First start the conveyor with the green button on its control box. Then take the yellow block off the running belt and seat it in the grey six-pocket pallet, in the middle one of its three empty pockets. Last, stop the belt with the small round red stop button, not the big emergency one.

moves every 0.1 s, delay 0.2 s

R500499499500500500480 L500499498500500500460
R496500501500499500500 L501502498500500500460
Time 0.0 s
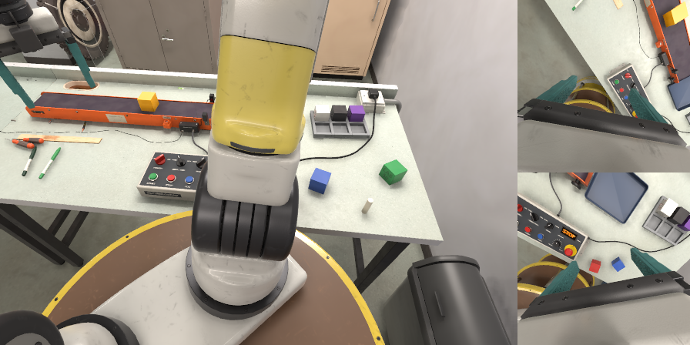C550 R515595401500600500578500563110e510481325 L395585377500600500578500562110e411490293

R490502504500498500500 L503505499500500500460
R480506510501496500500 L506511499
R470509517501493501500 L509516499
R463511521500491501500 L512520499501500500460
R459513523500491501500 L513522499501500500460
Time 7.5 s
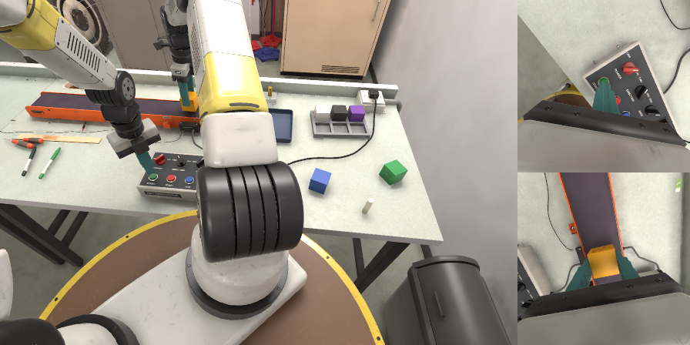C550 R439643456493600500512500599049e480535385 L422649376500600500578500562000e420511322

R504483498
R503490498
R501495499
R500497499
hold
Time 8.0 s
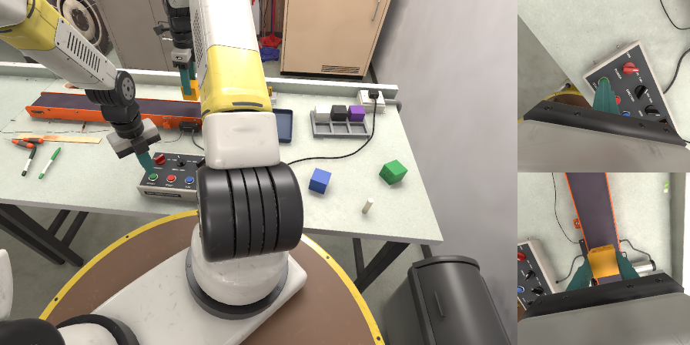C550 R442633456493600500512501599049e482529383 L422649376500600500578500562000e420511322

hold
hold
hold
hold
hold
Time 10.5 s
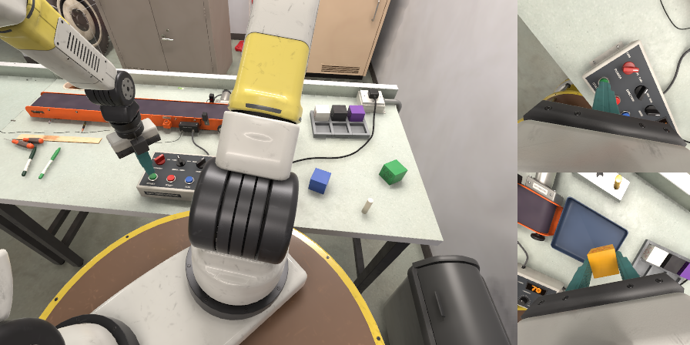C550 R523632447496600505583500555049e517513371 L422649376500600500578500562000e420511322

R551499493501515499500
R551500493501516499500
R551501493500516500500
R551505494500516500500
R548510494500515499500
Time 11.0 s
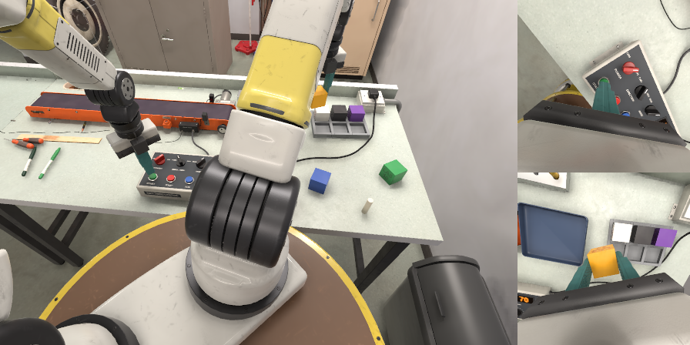C550 R551632443498600506596500528049e527516369 L422649376500600500578500562000e420511322

R539515494501513499500
R528519495501511500500
R516517497501508500500
R506513499500505499500
R501506498
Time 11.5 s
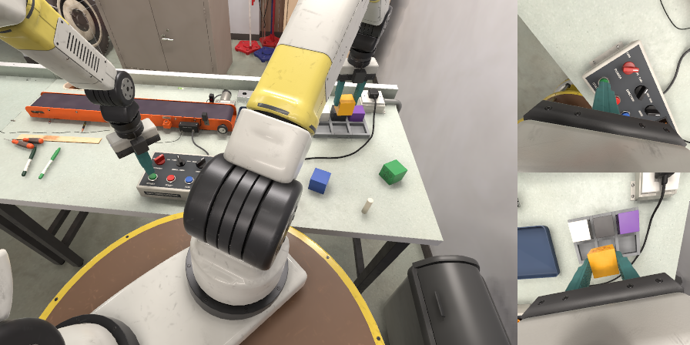C550 R574639441500600506600500502049e536524371 L422649376500600500578500562000e420511322

hold
hold
hold
hold
hold
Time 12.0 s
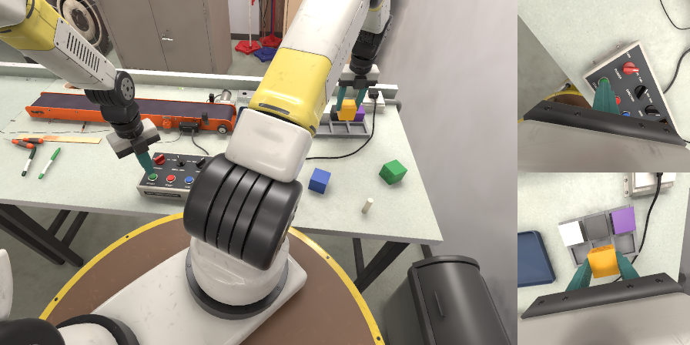C550 R576642441501600506600499497049e537527372 L422649376500600500578500562000e420511322

hold
R499499500
hold
hold
hold
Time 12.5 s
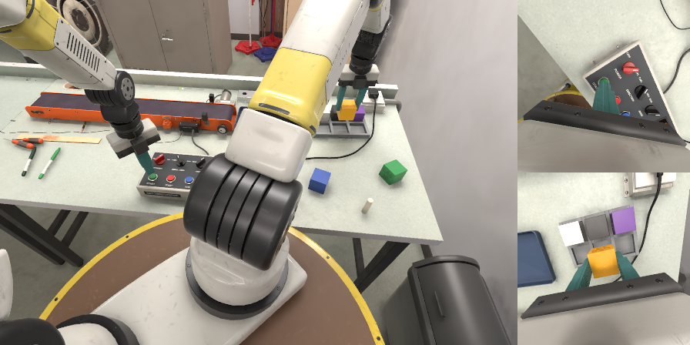C550 R576642441501600506600499497049e537527373 L422649376500600500578500562000e420511322

hold
R500500499
R500505499501500501500
R500512499
R500519498
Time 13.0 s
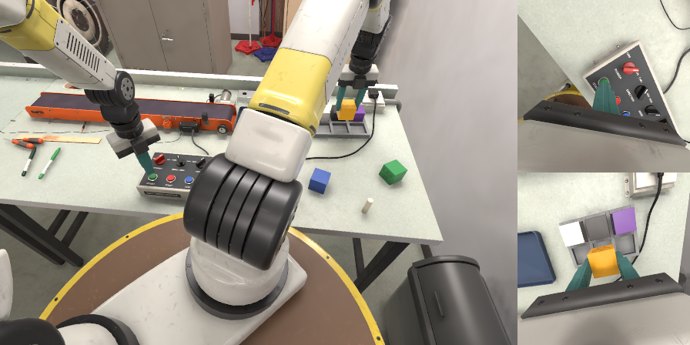C550 R576643441501600506600499497049e537527373 L422649376500600500578500562000e420511322

R499523498
R500520499
R500516499
R500512499
R500510499
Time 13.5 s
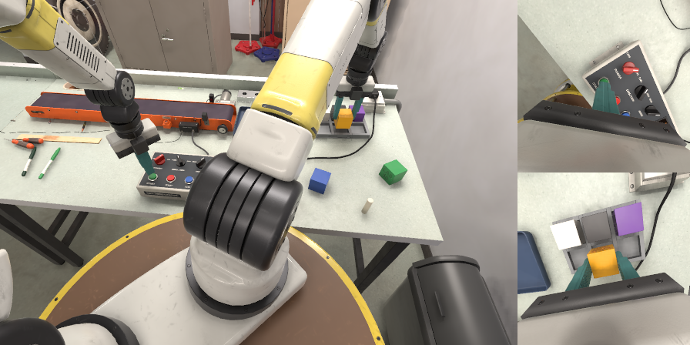C550 R575653441500600507600500497049e539533375 L422649376500600500578500562000e420511322

R500507499
R499506499
R499505498
R500504499
R500502499
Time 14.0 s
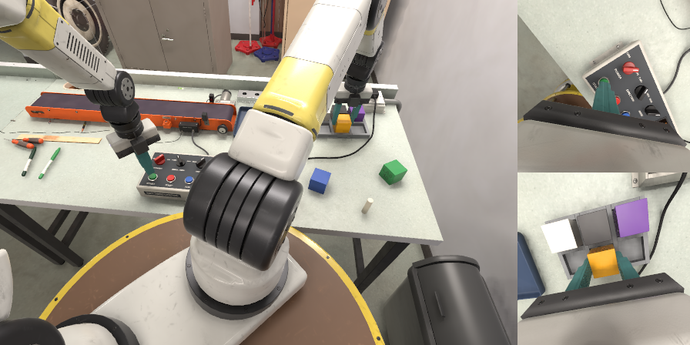C550 R575659441500600507600500497049e539536376 L422649376500600500578500562000e420511322

hold
hold
hold
R500500499501500500517
hold
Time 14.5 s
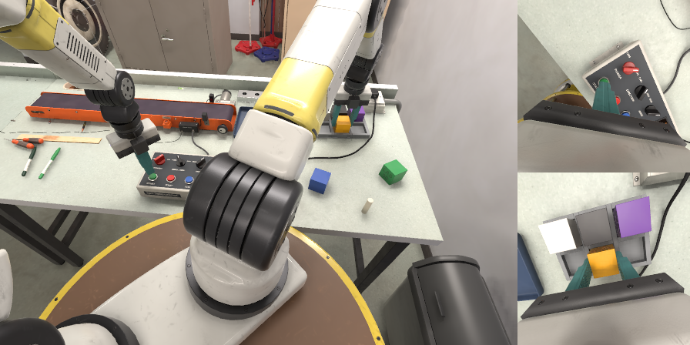C550 R575660441500600507600500497049e540537377 L422649376500600500578500562000e420511322

hold
hold
R499499499500500500540
R499493498500500500540 L502499498
R500486498500500500523 L506498498
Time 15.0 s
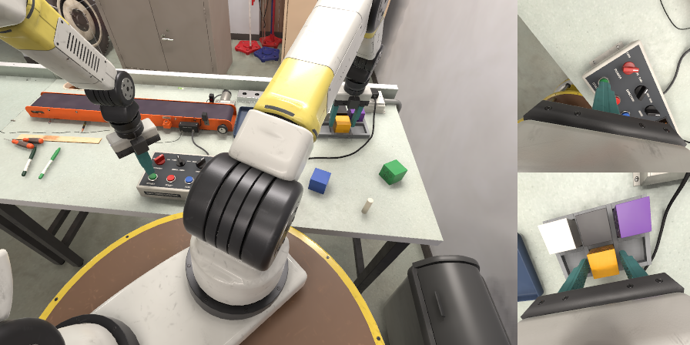C550 R576660441500600508600500497066e540537377 L422649376500600500578500562000e420511322

R500475499 L513499498
R500465499 L520500497
R500461499 L523502496
R500463498 L522504496
R500471498 L517506497
